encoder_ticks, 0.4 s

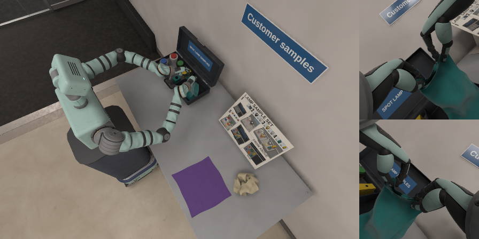R joints 52 19 -25 77 29 -51 41, 689 -59 211, 50 24 -83, 81 21 55, 0, tips 13 29 105, 19 42 106, 5 42 106. L joints 79 34 -78 74 20 -41 99, 689 16 199, 51 -24 -83, -80 22 -56, 0, tips 13 -37 102, 18 -47 105, 4 -46 104. Torso joints 295. Base. Camera 180 -656 1207, 23 37 -90, 82 -57 -2
2643,2260,1763,2928,2375,1473,2517,0,13,29,105,19,42,106,5,42,106,2943,2432,1159,2887,2280,1584,3172,0,13,-37,102,18,-47,105,4,-46,104,295,0,0,2048

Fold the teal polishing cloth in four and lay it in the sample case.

2643,2266,1766,2933,2390,1465,2516,0,15,49,97,16,30,100,4,36,103,2948,2429,1157,2884,2295,1582,3168,0,15,-47,98,17,-38,101,4,-44,103,295,0,0,2048
